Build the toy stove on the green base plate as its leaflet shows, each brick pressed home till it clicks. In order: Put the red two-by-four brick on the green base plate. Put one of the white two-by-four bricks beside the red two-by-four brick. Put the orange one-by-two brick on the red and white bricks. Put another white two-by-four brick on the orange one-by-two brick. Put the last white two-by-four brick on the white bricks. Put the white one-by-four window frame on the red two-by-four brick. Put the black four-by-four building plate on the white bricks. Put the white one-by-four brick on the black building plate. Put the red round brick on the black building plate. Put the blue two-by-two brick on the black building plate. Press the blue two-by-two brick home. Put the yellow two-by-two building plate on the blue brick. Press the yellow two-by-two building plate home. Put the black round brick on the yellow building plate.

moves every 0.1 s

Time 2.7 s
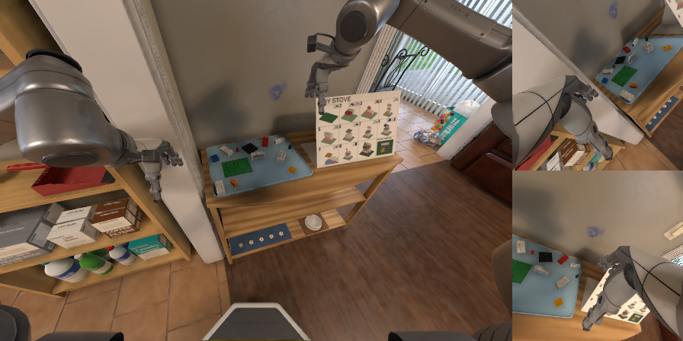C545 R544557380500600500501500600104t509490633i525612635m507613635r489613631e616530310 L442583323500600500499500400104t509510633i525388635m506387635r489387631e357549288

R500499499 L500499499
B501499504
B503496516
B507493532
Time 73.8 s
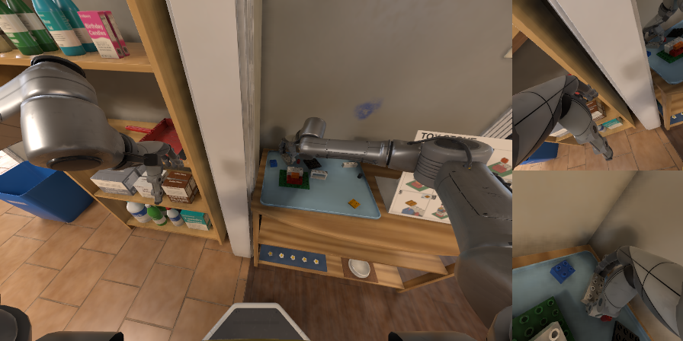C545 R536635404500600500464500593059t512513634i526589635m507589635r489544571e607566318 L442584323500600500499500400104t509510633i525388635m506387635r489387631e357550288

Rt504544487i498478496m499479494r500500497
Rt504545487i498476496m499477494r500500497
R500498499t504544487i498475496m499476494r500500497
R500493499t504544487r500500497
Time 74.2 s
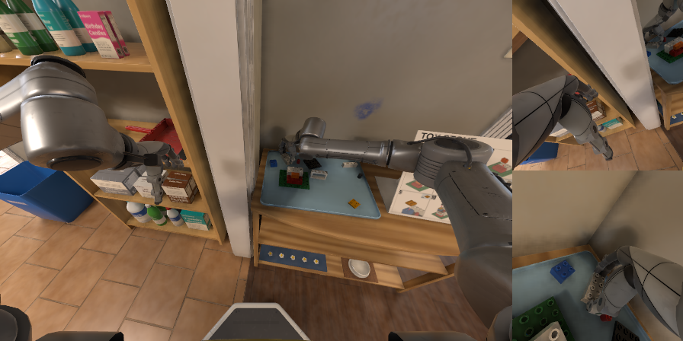C545 R536635404500600500464500593057t513515634i526588635m507589635r489544567e607566318 L442584323500600500499500400104t509510633i525388635m506387635r489387631e357550288

R501487498t504544487m499477494r500500497
R501480493500495500500t504545486r500501497
R502476488500490500500t504545486i498476496r500501497
R504475482500482500500t504545486
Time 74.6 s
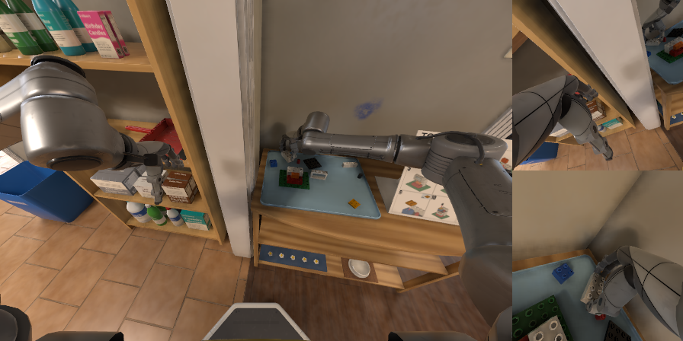C545 R536628402500600500458500591057t513515634i525588635m507588635r489544563e610561316 L442584323500600500499500400104t509510633i525388635m506387635r489387631e357550288

R505478477500475500500t504545486r500501498
R505481474500470500500t504545486
R505484473499469500500t504545486r500501499
R505486472499468500500t504545486r499501499
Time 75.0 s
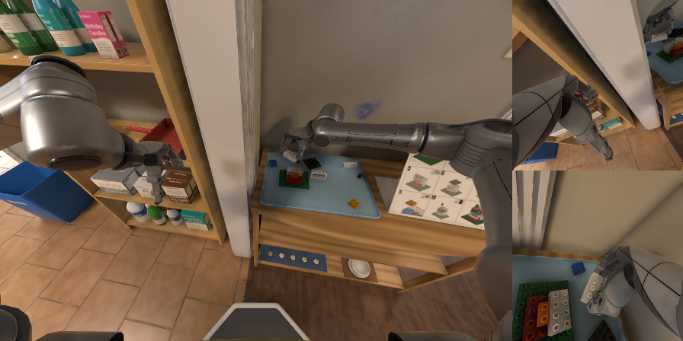C545 R538620392501600501427500568057t513515634i525588635m507588635r489546561e616552312 L442584323500600500499500400104t509510633i525388635m506387635r489387631e357550288

R505489472499468500500t504545486
R505492473499469500500t504544486
R505495475499471501500t504544486e502501499
R504501478499476501500t503544486
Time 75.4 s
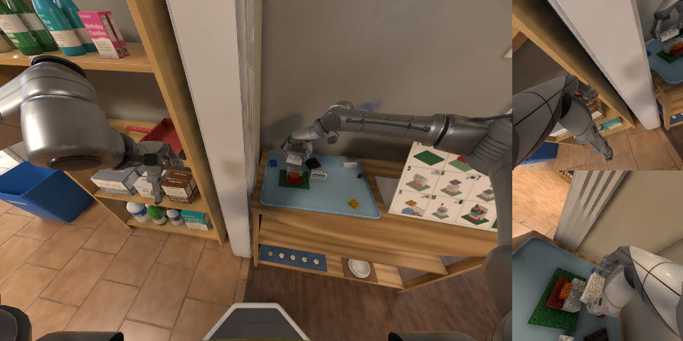C545 R540617382500600501405500531057t513515634i525588635m507588635r488546560e620549310 L442584323500600500499500400104t509510633i525388635m506387635r489387631e357550288

R503506482499482500500t503545486
R502510488498490500500t503544487
R501510495t503544487
Rt503545486
